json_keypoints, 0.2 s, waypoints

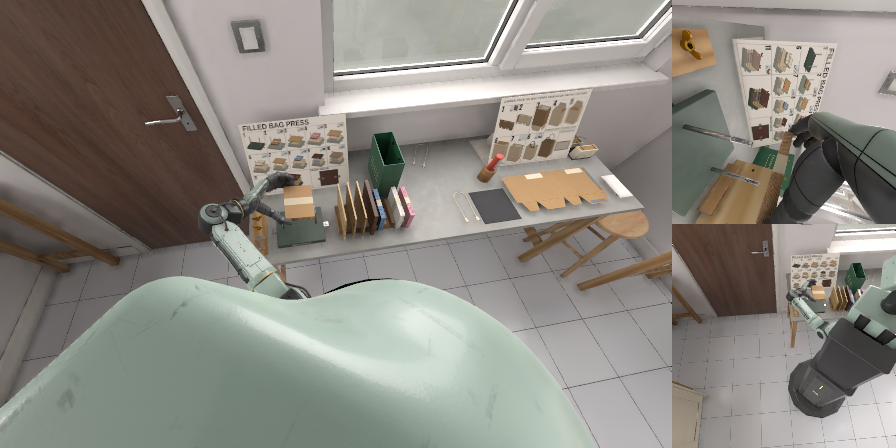R 409 459 909, 58 -64 -51, 76 65 5, 115, tips 20 -22 142, 28 136 143, 5 128 146, -16 136 139. Base. Head 34 60. Camera 85 38 1622, 42 28 -86, 56 -83 0
{"arm": {"points": [339.7, 535.8, 969.3, 357.5, 415.2, 905.3, 460.3, 502.7, 911.8], "thumb": [19.5, -21.6, 142.1], "index": [28.5, 135.9, 142.9], "middle": [5.2, 128.3, 146.4], "ring": [-16.0, 135.8, 138.7]}, "base": [0.0, 0.0, 0.000], "head": [0.600, 1.042]}

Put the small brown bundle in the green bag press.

{"arm": {"points": [328.0, 547.1, 953.4, 348.1, 424.9, 893.1, 450.2, 513.3, 899.6], "thumb": [19.1, -14.8, 144.1], "index": [27.0, 123.3, 147.5], "middle": [5.2, 128.2, 146.4], "ring": [-16.0, 136.7, 138.8]}}
